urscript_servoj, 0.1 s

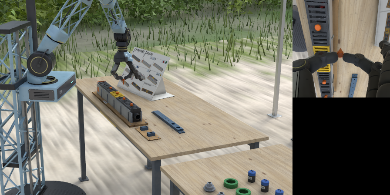R joints -9 31 47 122 -37 41 49, 427 399 156, 2 1 -100, 86 52 2, 9, tips 0 -19 158, 30 98 175, 0 13 160, -30 102 174. Torso joints 502. Base. Camera 990 -2409 925, -14 94 -30, 99 15 0
servoj([-0.1503, 0.5466, 0.8286, 2.1223, -0.6374, 0.7152, 0.8608])
rq_move(240)
set_thumb([0.000, -0.019, 0.158])
set_index([0.030, 0.098, 0.175])
set_middle([0.000, 0.013, 0.160])
set_ring([-0.030, 0.102, 0.174])
set_torso([0.502])
set_base([0.000, 0.000, 0.0000])

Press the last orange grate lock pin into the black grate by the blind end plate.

servoj([-0.2562, 0.5461, 0.8495, 2.1230, -0.6299, 0.7204, 0.9713])
rq_move(255)
set_thumb([0.000, -0.015, 0.156])
set_index([0.030, 0.095, 0.176])
set_middle([0.000, 0.005, 0.157])
set_ring([-0.030, 0.108, 0.170])
